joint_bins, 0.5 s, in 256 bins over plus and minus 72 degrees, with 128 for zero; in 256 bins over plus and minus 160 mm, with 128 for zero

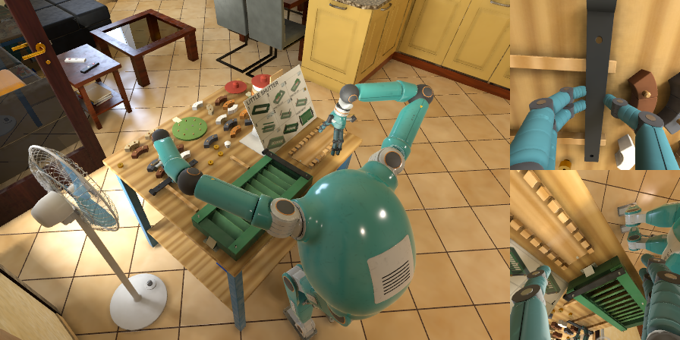R joints 148 95 -86 134 124 -83 -95, 357 -186 175, 5 19 -98, -97 24 0, 126, tips 0 -75 145, 12 74 146, -12 74 147. L joints 120 71 -98 51 -70 83 22, 643 442 23, -1 0 -100, 95 32 -1, 22, tips 0 20 144, 12 -19 146, -12 -19 146. Torso joints 336. Base. Camera -371 607 1122, 58 -34 -74, -51 -86 0

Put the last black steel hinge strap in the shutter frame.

128 128 128 128 128 128 128 255 128 128 128 128 128 128 128 128 128 142 134 124 135 129 137 124 15 128 128 128 128 128 128 128 128 128 128 128 128 128
